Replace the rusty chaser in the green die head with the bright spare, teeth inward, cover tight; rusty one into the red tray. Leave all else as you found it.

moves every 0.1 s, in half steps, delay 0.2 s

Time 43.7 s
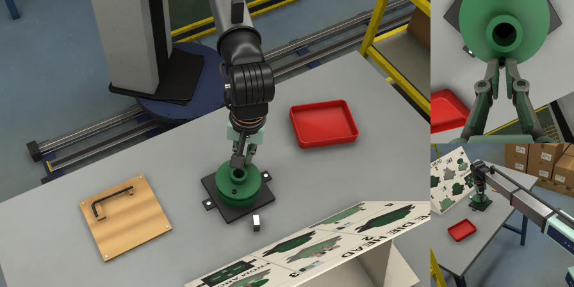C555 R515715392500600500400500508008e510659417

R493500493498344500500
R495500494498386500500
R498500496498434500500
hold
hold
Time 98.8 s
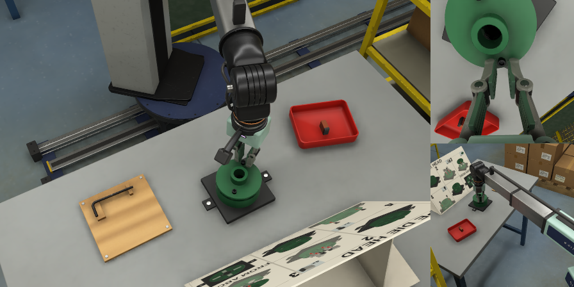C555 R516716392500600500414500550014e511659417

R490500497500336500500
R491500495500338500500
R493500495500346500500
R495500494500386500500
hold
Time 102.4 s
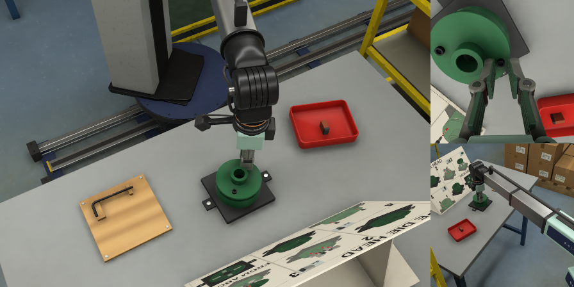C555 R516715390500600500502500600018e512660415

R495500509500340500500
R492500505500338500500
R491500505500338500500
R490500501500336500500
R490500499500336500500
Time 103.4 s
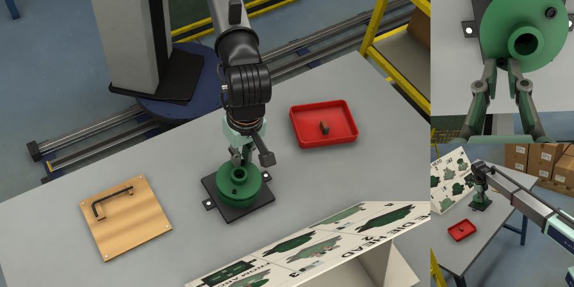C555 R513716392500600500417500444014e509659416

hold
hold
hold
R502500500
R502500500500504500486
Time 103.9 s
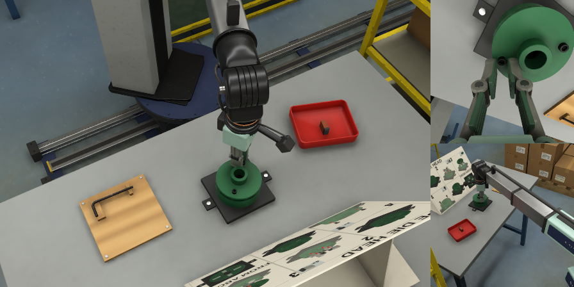C555 R513716391500600500454500411014e509659416

R502500500500510500500
R502500502500538500500
R504500504500584500500
R507500505500624500500
R509500505500648500500
R508500503500658500500
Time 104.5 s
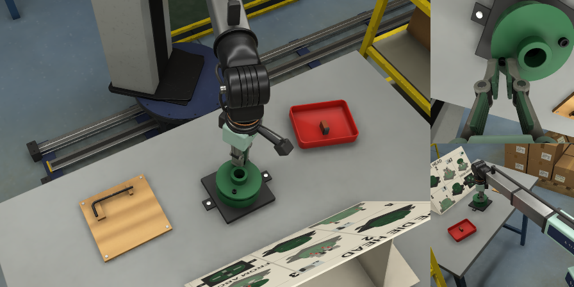C555 R513715391500600500439500421008e509659416

R510500501500662500500
R510500499500664500500
R510500497500664500500
R508500495500662500500
R507500493500662500500
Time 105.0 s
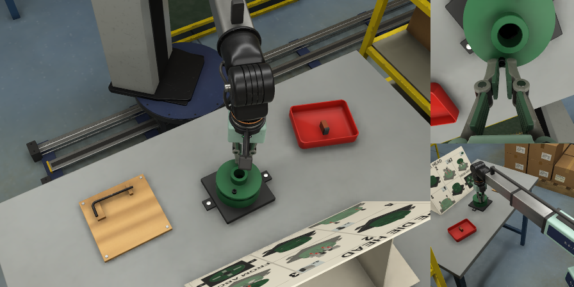C555 R515716392500600500401500514008e511659417

R505500491500662500500
R503500490500664500500
R501500492500636500500
R499500494498590500500
hold
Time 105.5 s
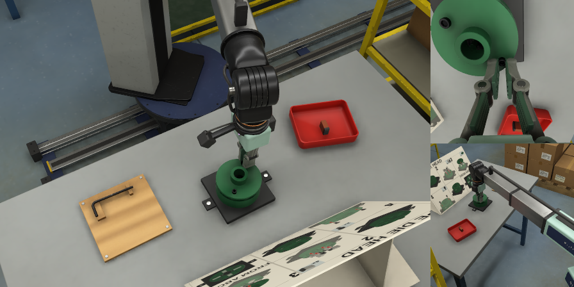C555 R517716391500600500469500595008e512659415

hold
R498500500500504500500
hold
R498500500500498500510
R498500500500494500506
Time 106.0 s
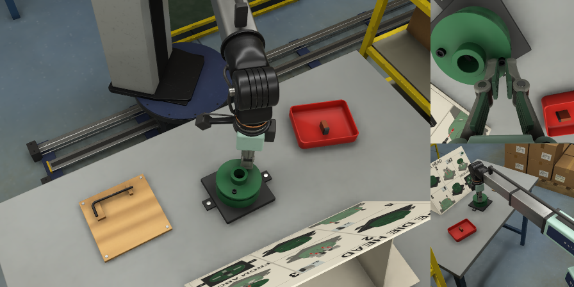C555 R517716390500600500508500600008e512659415

R498500502500480500500
R498502504500438500500
R499502506500394500500
R499502506500360500500
R497500508500344500500
R495500509500340500500
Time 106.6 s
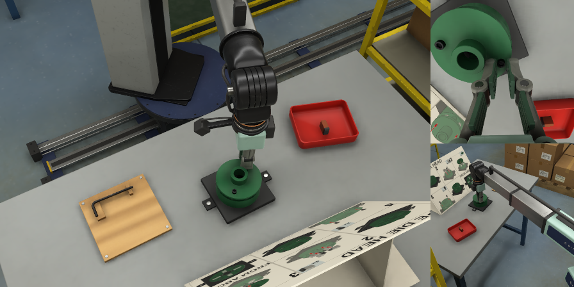C555 R516716391500600500482500598014e512660415

R493500507500338500500
R490500503500338500500
R490500501500336500500
R490500499500336500500
R492500497500336500500
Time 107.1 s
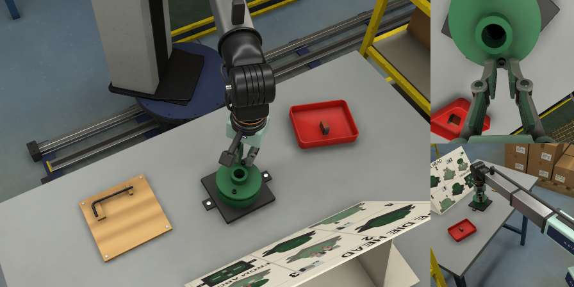C555 R515716392500600500409500541014e511660417

R491500495500338500500
R493500495500346500500
R495500494500386500500
hold
hold
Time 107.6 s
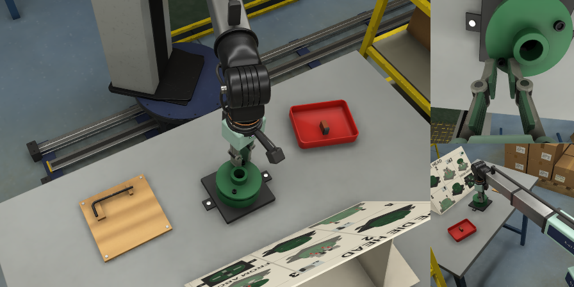C555 R513716391500600500423500436014e509660416

hold
hold
hold
R502500500498506500486
R502500500498520500500
R504500502500562500500
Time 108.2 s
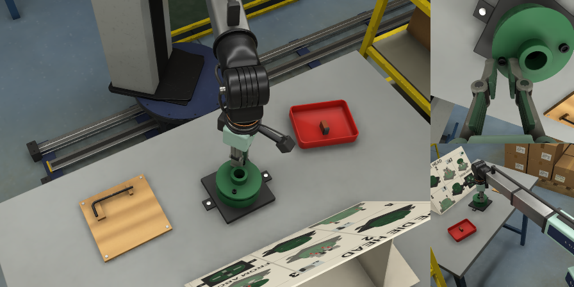C555 R513716391500600500454500411014e509660416

R505500506500606500500
R507500505500640500500
R509500505500654500500
R510500503500660500500
R510500501500662500500
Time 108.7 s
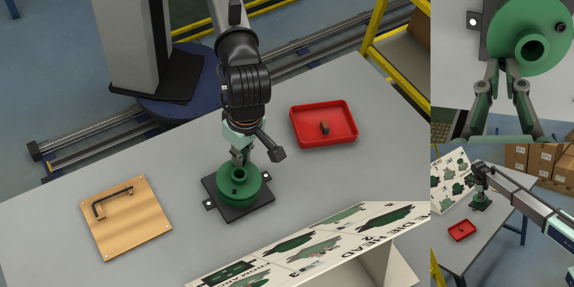C555 R514716392500600500419500441009e510660417

R510500497500664500500
R509500495500664500500
R507500493500662500500
R505500491500662500500
R503500492500662500500
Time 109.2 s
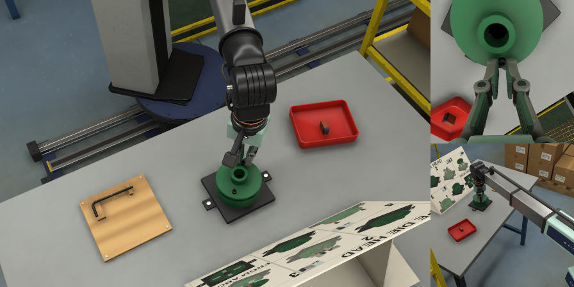C555 R516716392499600500411500546009e512660416

R503500490498656500500
R501500492498614500500
R500500496498566500500
hold
hold
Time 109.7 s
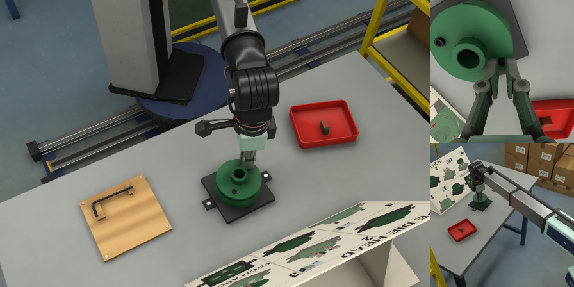C555 R517716390500600500496500600009e512660415

hold
hold
R498500500500494500510
R498500502500480500505
R498500504500444500500
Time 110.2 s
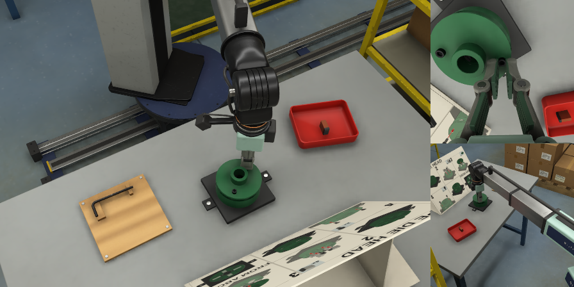C555 R517716390500600500508500600009e512660415

R499500506500406500500
R499500506500378500500
R497500506500364500500
R495500507500360500500
R493500507500358500500
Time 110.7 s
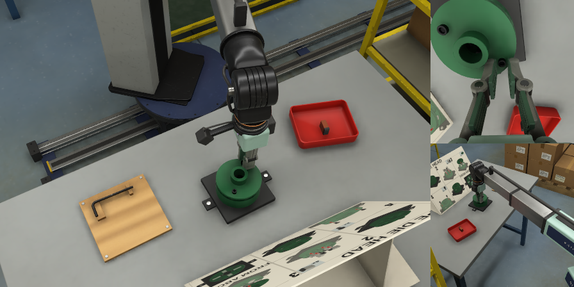C555 R516716391500600500459500591014e512660416

R492500505500358500500
R492500503500358500500
R492500501500358500500
R492500499500358500500
R492500499500358500500
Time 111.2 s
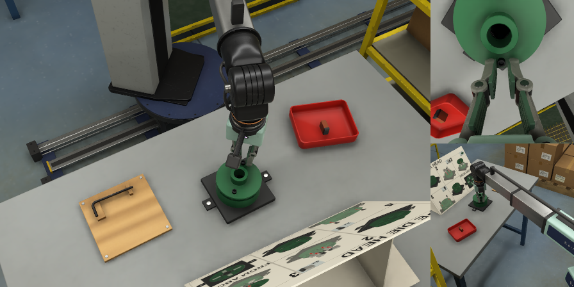C555 R515716392500600500401500517014e511660417

R492500497500366500500
R496500498500402500500
R498500498500444500500
hold
hold
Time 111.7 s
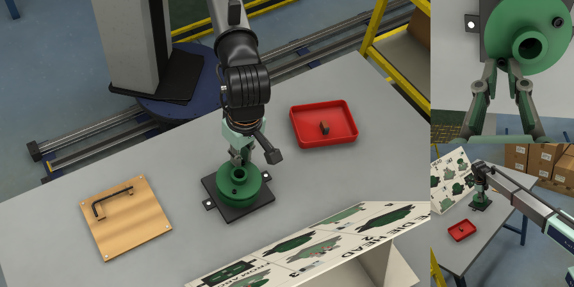C555 R513716392500600500423500436014e509660416

hold
hold
R500500500500506500486
R500500500500518500500
R502500502500554500500
R504500504500592502500
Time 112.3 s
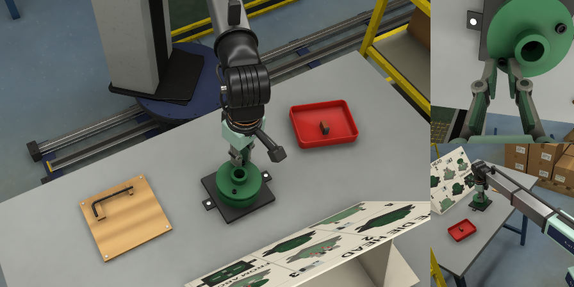C555 R513716391500600500426500432014e509660416

R506500503500622502500
R508500501500636500500
R508500499500640500500
R508500499500642500500
R508500497500642500500
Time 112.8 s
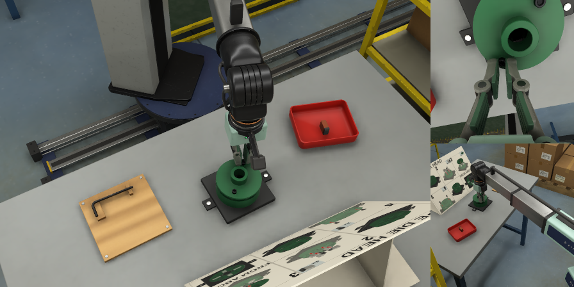C555 R514716392500600500403500475008e510660417

R508500495500642500500
R505500493500642500500
R505500493500642500500
R503500492500642500500
R501500492498636500500
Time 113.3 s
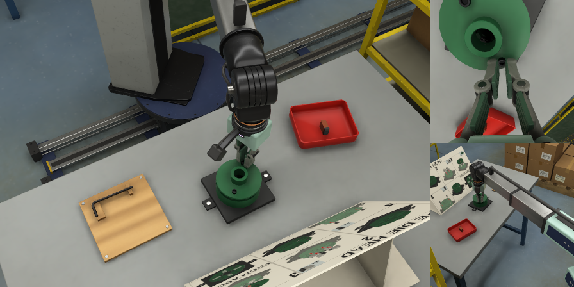C555 R516716391500600500432500573008e512660416

R499500494498600500500
hold
R500500498500524500500
hold
hold
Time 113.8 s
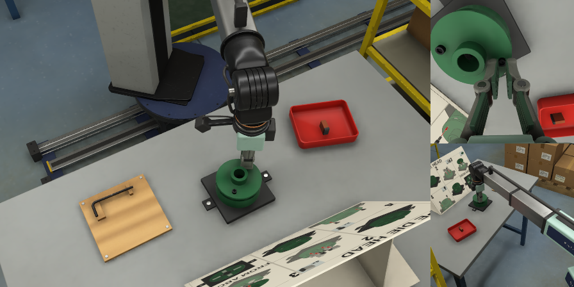C555 R516716390500600500504500600008e512660415

hold
R500500500500494500510
R500500502500484500506
R500500502500456500500
R500500502500430500500
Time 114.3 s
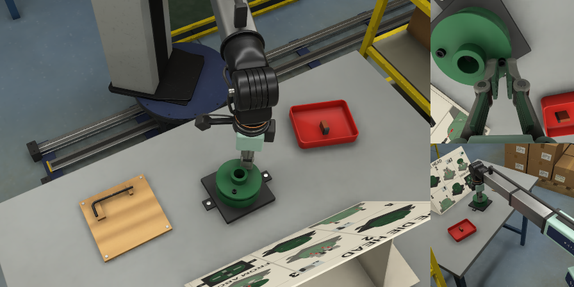C555 R516716390500600500506500600011e512660415

R498502504500408500500
R499500506500404500500
R499494506500428500500
R498484502500458500500
R497466494500474500500
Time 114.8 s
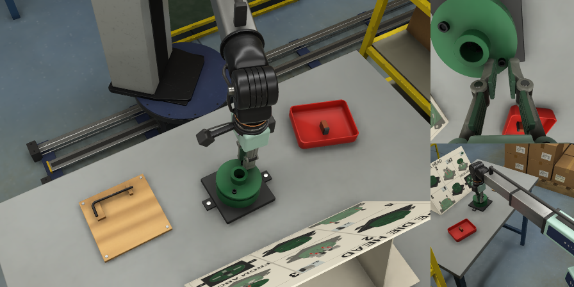C555 R516716391500600500457500590015e512660416

R496452486500470500500
R490456467500442500500
R486472449500410500500
R481488436500386500500
R480498430500374500500
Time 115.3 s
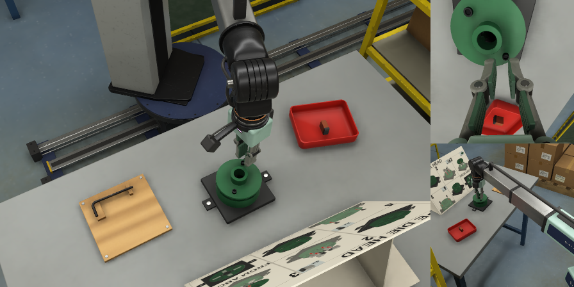C555 R515709388500600500432500574015e511654414

R480500430500370500500
R482504432500374500500
R484520445500398500500
R488538461500426500500
R494542479500458500500
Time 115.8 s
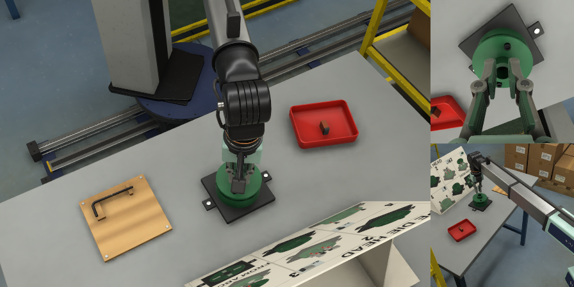C555 R511708375500600500400500499015e508653401

R497534488
R500522496
R500516498
R500510500
hold
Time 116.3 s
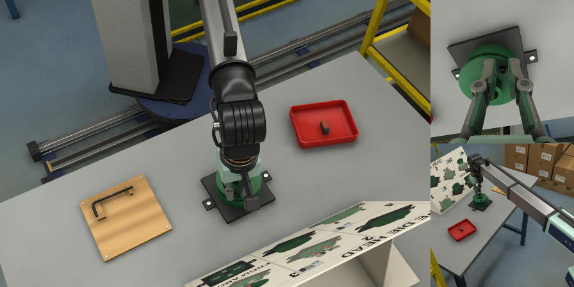C555 R510715371500600500404500474015e507659396

hold
hold
R500500500500506500485
R500500500500518500500
R496500500500550500500
R494500501500582500500
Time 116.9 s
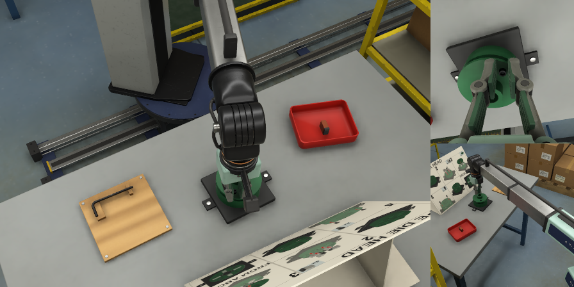C555 R510716371500600500403500474014e507660396

R494500501500608500500
R492500503500620500500
R492500503500624500500
R494500505500618500500
R496500502500586500500
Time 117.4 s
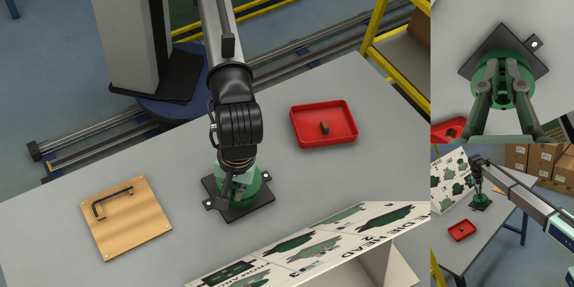C555 R509716371500600500406500535008e506660396

R498500502500550500500
hold
hold
hold
hold
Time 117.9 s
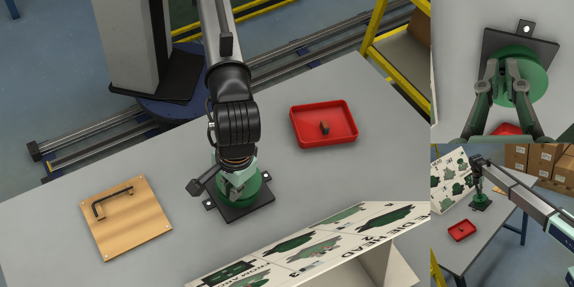C555 R508716371500600500432500573008e505660396

R500498500500500500510
R500496500500500500506
R500490500
R498482500500498500500
R486466502498484498500
R468454504496464496500
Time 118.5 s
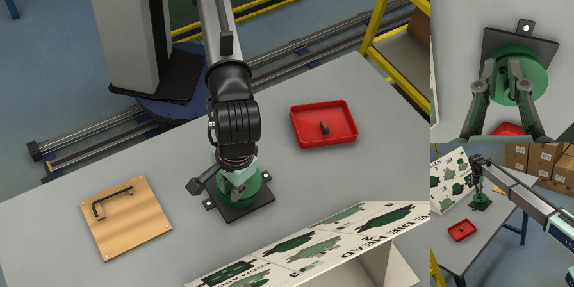C555 R508715371500600500432500573014e505659397

R436460507489426491500
R409474510483394490500
R387490513477370491500
R379498514471362495500
R377500514466358500500
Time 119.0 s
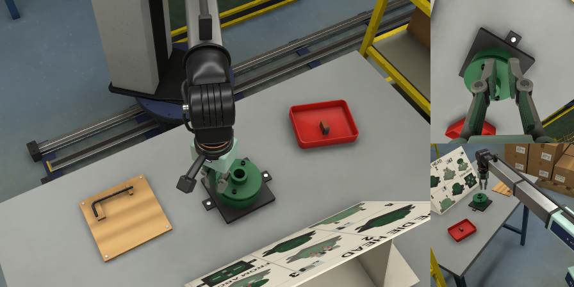C555 R498708373506600495408507540014e496653400

R375500514460358504500
R375498514457358511500
R375498514453360515500
R375498514450364522500
R375500514449366528500
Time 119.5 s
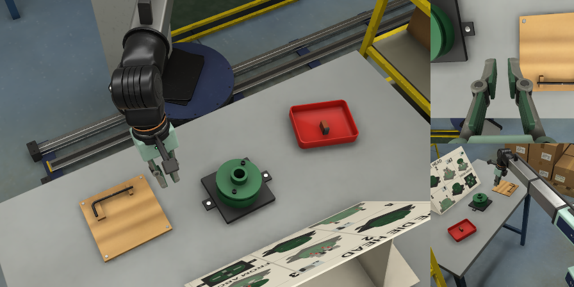C555 R474708375516597481416503446014e469654410

R375500514446368534500
R377502514444372541500
R381512513445380544500
R391526512449394544500
R421544509462422535500
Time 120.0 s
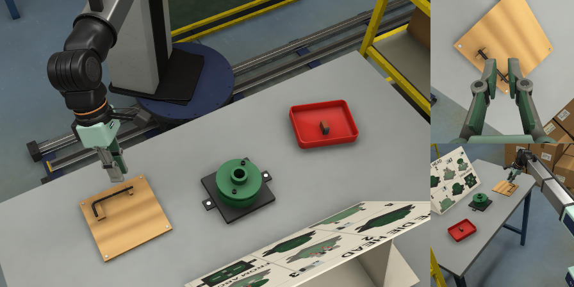C555 R451708378522592466485469406014e444657422

R452554505478454521500
R480542502489478511500
hold
R498510500498498502500
R500502500
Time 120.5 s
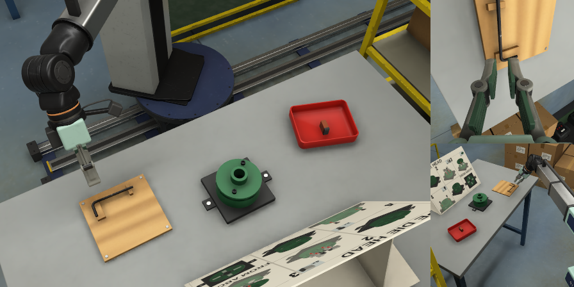C555 R436716380523587456539450423014e430666429

hold
hold
R518512500
R534528498
R543544493
R541550487500502500500
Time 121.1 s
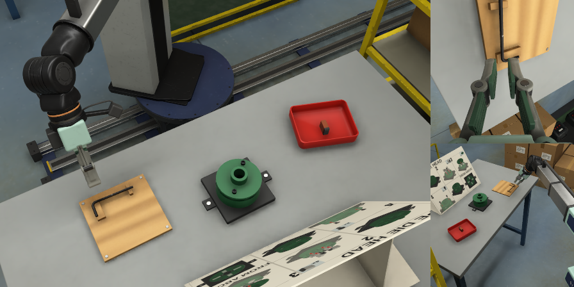C555 R436717380523586455540450423014e430667429

R528546485
R519534486
R509522489
R503514494
R502510496
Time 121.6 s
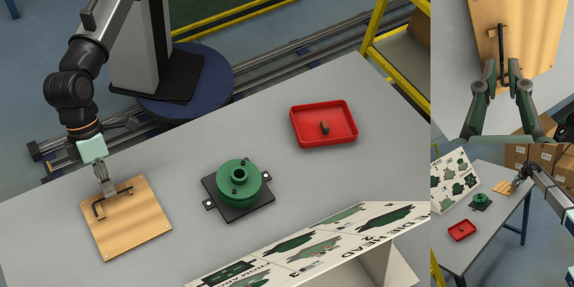C555 R443725378522587455539450423014e437675427

hold
hold
R502502500500500500486
hold
hold
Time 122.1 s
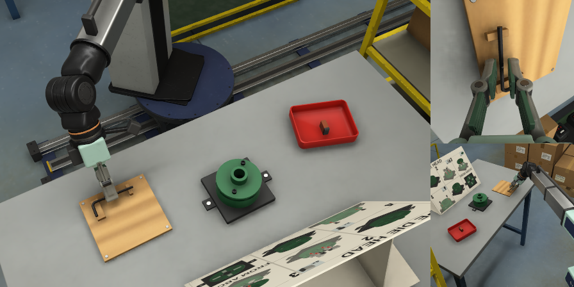C555 R444727377522587455539450423014e437676427

R500502500
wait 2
R498498500
R498490502
R498474502
R500450502
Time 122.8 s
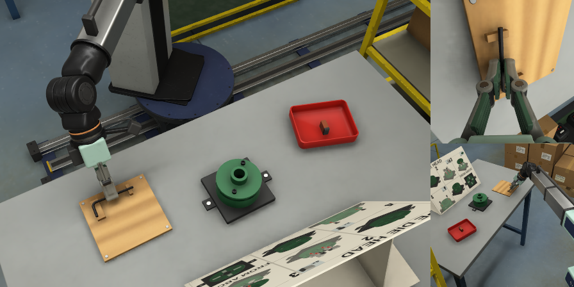C555 R444727377523586455539450423004e437676427

R506428499501508494500
R520412496504520483500
R542418493508544465500
R565440491516568442500
R583462487522588425500
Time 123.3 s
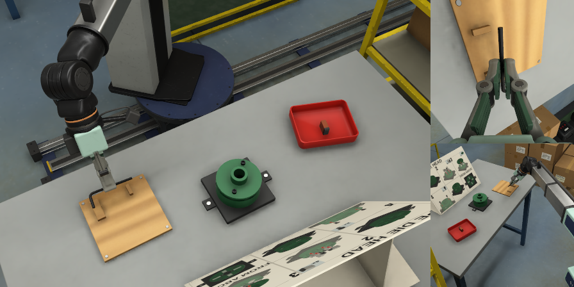C555 R445715377524586455532449420004e438668427

R593478485527598414500
R599482483532600410500
R599484485538598407500
R597486485544596406500
R597486485548592404500
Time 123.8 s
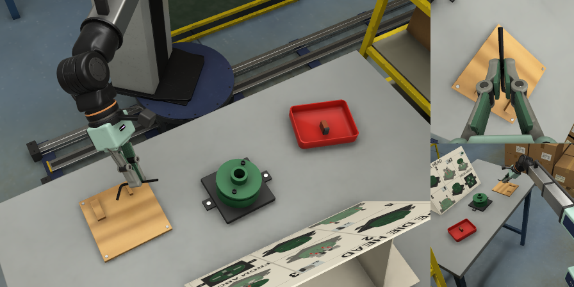C555 R462708374537577449456466417004e445664428

R597486485552590404500
R595486485553586403500
R595486485557582403500
R593486485561580401500
R593486485563576402500
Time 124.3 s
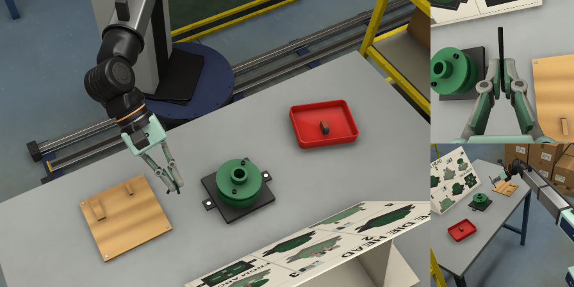C555 R481706371551565445414534461004e455668427

R591486488565572402500
R577496489557560417500
R557514492543542437500
R534522494528526461500
R516520498
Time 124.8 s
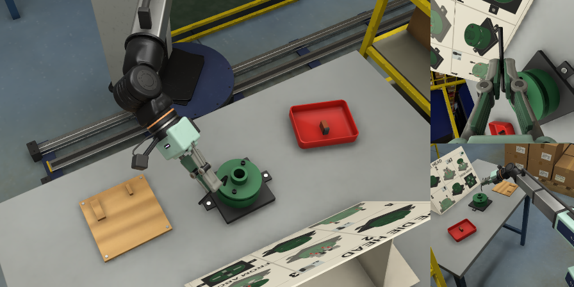C555 R498703368561554441446582519004e465672427

hold
hold
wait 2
R493504495500502500500
R487510493500504500500
R487514493
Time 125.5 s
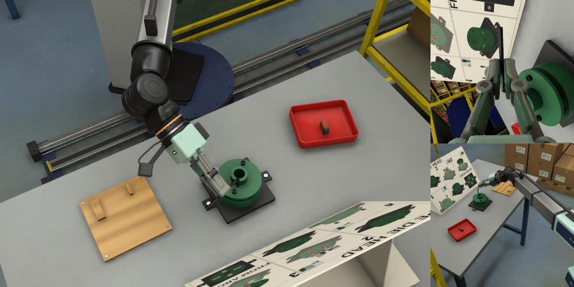C555 R502706368563550441464587534004e468676426

R491514495
R496510498500502500500
R498508498
R498508500
R500508500
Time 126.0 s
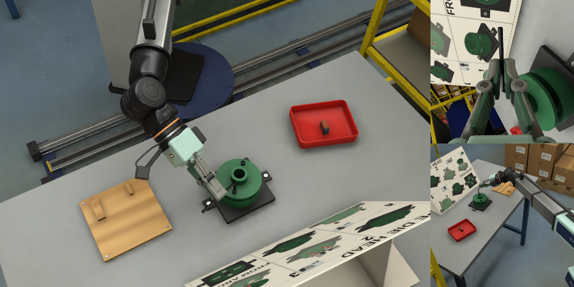C555 R500709367562550439465587535004e467678426

hold
hold
hold
R496502504500514500500
R495502509500530500500
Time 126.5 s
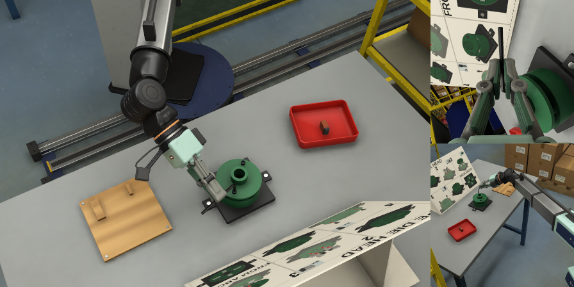C555 R500710367562550439465587535004e467679426

R494502515500542500500
R494502517500546500500
R494502517500546500500
R494502517500546500500
R494502517502546500500
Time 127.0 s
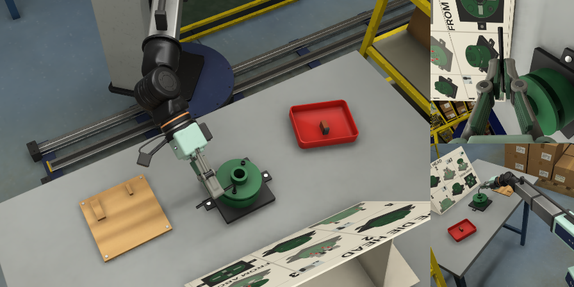C555 R499710369547550427473587542004e472679434

R496502519502546500500
R496502519502546500500
R498502520500546500500
R500502520500546500500
R500502520500546500500
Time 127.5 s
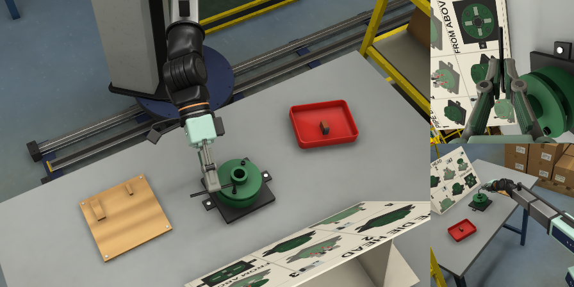C555 R499710372525550417486587548004e484679444

R502502520502546498500
R502502520502548498500
R504502522502548498500
R504502520500546498500
R504502516500534498500
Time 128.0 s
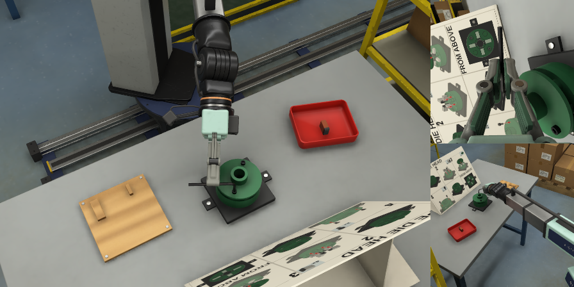C555 R499710375494550413503587549005e498679449

hold
hold
hold
hold
hold
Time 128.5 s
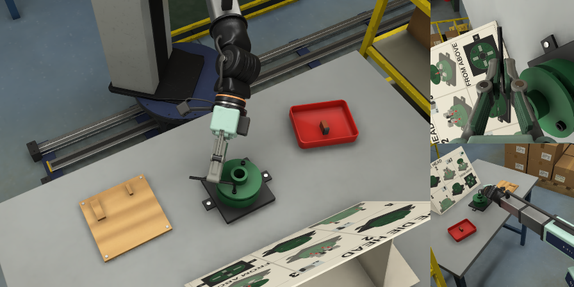C555 R499710377479549415511587548005e507680450

R498502498502486496500
R495502494502472498500
R495498492502470498500
R497494494
R500488498
R500482500
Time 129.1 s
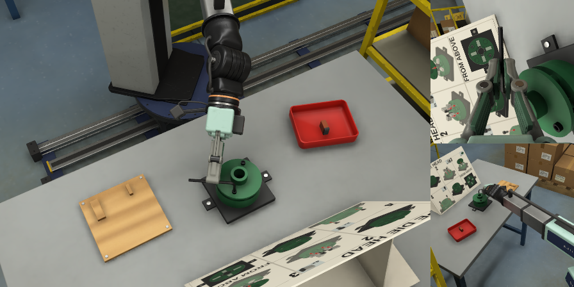C555 R499710377487550414508587549004e502679450

R500474498500494500500
R498468496500488500500
R497470492500472500500
R499478492500458500500
R501488494500448500500
